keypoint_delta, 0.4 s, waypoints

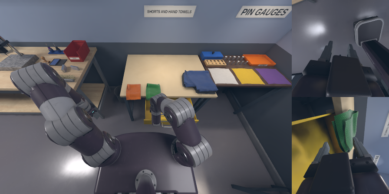R 81 797 473, -1 28 96, 1 -96 28, 78. L -391 691 294, 0 100 1, 90 1 -43, 49. Base. Head 0 56. Camera 1593, 0 83 56, 100 0 0

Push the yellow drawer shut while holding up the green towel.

R498500542500500500500500500 L501500500499501500499501500 B500500500
